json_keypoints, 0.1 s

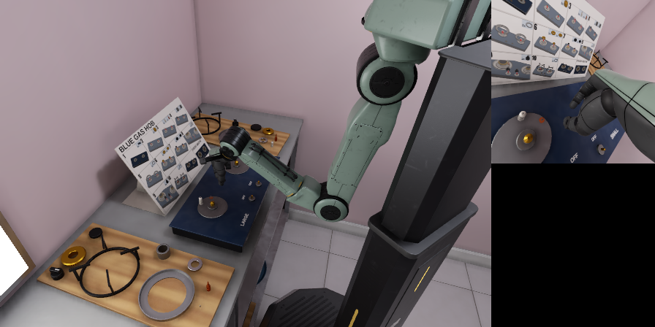R 465 222 128, 0 0 -100, 97 -23 0, 10, tips 19 35 149, 21 77 150, 8 52 90, -13 48 79. Base. Camera -322 630 865, 66 -44 -61, -54 -84 1
{"arm": {"points": [464.9, 221.7, 247.9, 450.4, 225.7, 127.9, 479.9, 218.8, 127.9], "thumb": [19.1, 35.2, 148.6], "index": [20.6, 76.7, 150.0], "middle": [8.0, 52.4, 89.8], "ring": [-13.5, 48.3, 79.4]}, "base": [0.0, 0.0, 0.000]}

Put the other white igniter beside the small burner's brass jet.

{"arm": {"points": [487.1, 175.4, 244.9, 472.2, 179.3, 124.9, 501.9, 172.0, 124.9], "thumb": [19.2, 35.2, 148.6], "index": [20.3, 77.1, 150.0], "middle": [7.9, 52.5, 89.0], "ring": [-13.5, 48.6, 79.0]}}
